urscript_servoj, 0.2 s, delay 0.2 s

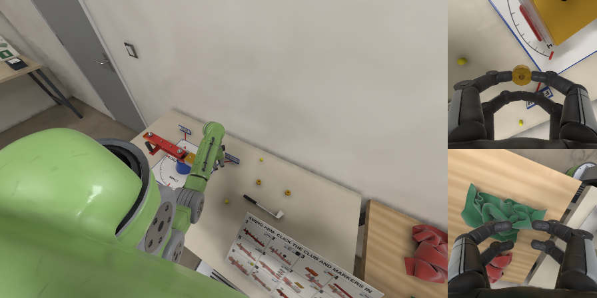R joints 72 -3 74 30 136 126 -45, 226 -645 195, 0 0 -100, -31 95 0, 28, tips 18 -22 130, 18 22 130, -18 22 130, -18 -22 130. L joints 17 -9 51 60 45 -126 -102, 484 314 119, 1 0 -100, 64 76 1, 22, tips 19 18 131, 18 -20 130, -18 -5 130, -18 5 129. Torso joints 828. Base. Camera 96 36 867, 52 31 -79, 51 -86 0
servoj([1.2586, -0.0459, 1.2865, 0.5192, 2.3712, 2.1947, -0.7801]) # right
rq_move(198) # right
set_thumb([0.018, -0.022, 0.130]) # right
set_index([0.018, 0.022, 0.130]) # right
set_middle([-0.018, 0.022, 0.130]) # right
set_ring([-0.018, -0.022, 0.130]) # right
servoj([0.2880, -0.1618, 0.8823, 1.0503, 0.7790, -2.1928, -1.7858]) # left
rq_move(211) # left
set_thumb([0.019, 0.018, 0.131]) # left
set_index([0.018, -0.020, 0.130]) # left
set_middle([-0.018, -0.005, 0.130]) # left
set_ring([-0.018, 0.005, 0.129]) # left
set_torso([0.828])
set_base([0.000, 0.000, 0.0000])

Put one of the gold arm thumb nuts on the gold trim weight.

servoj([1.2585, -0.0475, 1.2947, 0.5093, 2.3746, 2.1892, -0.7767]) # right
set_index([0.018, 0.023, 0.131]) # right
set_middle([-0.018, 0.022, 0.131]) # right
set_ring([-0.018, -0.022, 0.131]) # right
servoj([0.4106, -0.2005, 1.0708, 1.0518, 0.9744, -2.4808, -1.6216]) # left
rq_move(240) # left
set_thumb([0.019, 0.007, 0.125]) # left
set_index([0.018, -0.005, 0.122]) # left
set_middle([-0.018, 0.009, 0.121]) # left
set_ring([-0.018, -0.008, 0.121]) # left
set_base([0.000, 0.000, 0.0002])
